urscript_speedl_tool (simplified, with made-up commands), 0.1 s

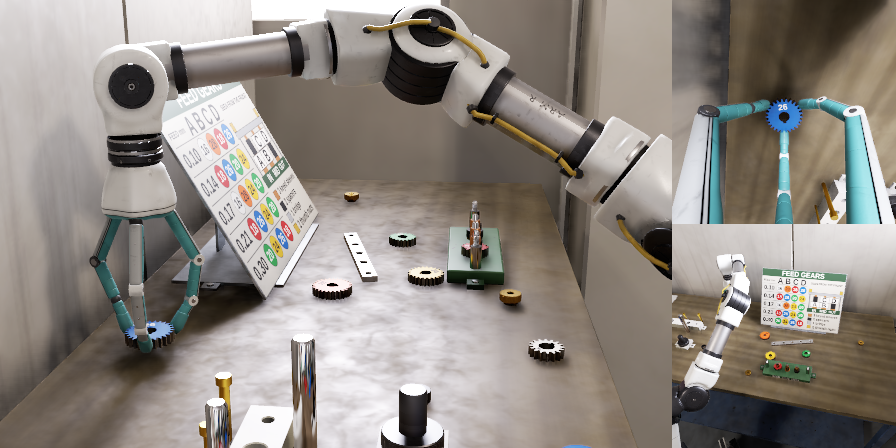R -224 398 928, 0 100 0, 90 0 -43, 51, tips 0 -31 199, 27 15 199, -29 17 199. Base. Camera 1324, 0 28 96, 100 1 0

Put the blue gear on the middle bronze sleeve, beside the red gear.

speedl(in_tool([0.080, 0.105, -0.025, 0.00, 0.00, 0.00]), a=5)
rq_move(202)
set_thumb([0.000, 0.000, 0.000])
set_index([0.000, 0.000, 0.000])
set_middle([0.000, 0.000, 0.000])
set_base([0.000, 0.000, 0.00])
